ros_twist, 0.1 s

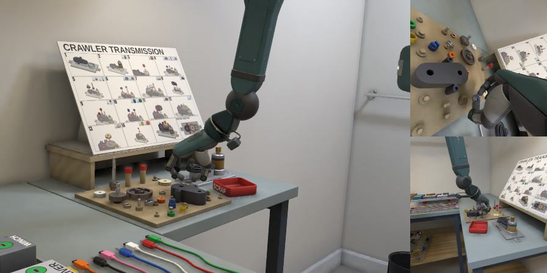R 603 6 30, 11 -22 -97, 95 30 4, 8, tips 18 30 107, 18 62 108, 6 44 68. Base. Camera 125 1036 336, 39 -91 -17, -92 -40 5

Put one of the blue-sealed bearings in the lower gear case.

twist: {linear: {x: 0.000, y: 0.000, z: 0.000}, angular: {x: 0.00, y: 0.00, z: 0.00}}
gripper: {position: 0.000}
thumb: {thumb_x: 0.000, thumb_y: 0.000, thumb_z: 0.000}
index: {index_x: 0.000, index_y: 0.000, index_z: 0.000}
middle: {middle_x: 0.000, middle_y: 0.000, middle_z: -0.018}
cmd_vel: {linear: {x: 0.000, y: 0.000}, angular: {z: 0.00}}
